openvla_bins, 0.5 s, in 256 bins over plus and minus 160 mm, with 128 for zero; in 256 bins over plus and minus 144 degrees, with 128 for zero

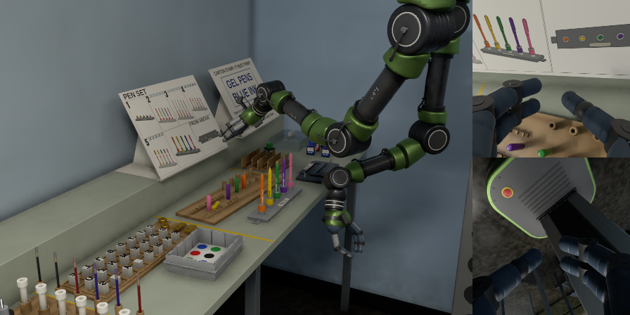R 374 298 1747, 48 87 10, 77 -47 43, 17, tips 0 -18 145, 12 16 147, -12 16 147. L -34 -73 1906, -77 60 23, 34 7 94, 20, tips 0 19 146, 12 -18 147, -12 -18 147. Base. Camera 1545, 0 -95 -30

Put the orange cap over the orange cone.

128 128 128 128 128 128 34 128 128 128 128 128 128 128 128 128 169 191 124 127 139 97 42 128 128 128 128 128 128 128 128 128 128 128 128
